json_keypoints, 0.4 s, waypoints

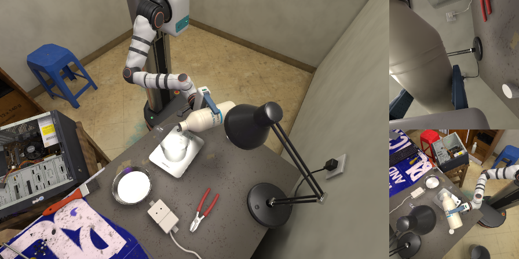R 528 -387 909, 87 -50 -1, -6 -9 -99, 77. Camera 669 -783 1515, -25 47 -84, 84 54 5
{"arm": {"points": [424.3, -326.7, 909.9, 531.0, -382.5, 957.4, 525.4, -391.0, 860.9]}}

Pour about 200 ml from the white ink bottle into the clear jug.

{"arm": {"points": [424.7, -324.6, 916.0, 529.5, -382.9, 959.6, 527.7, -386.2, 872.4]}}
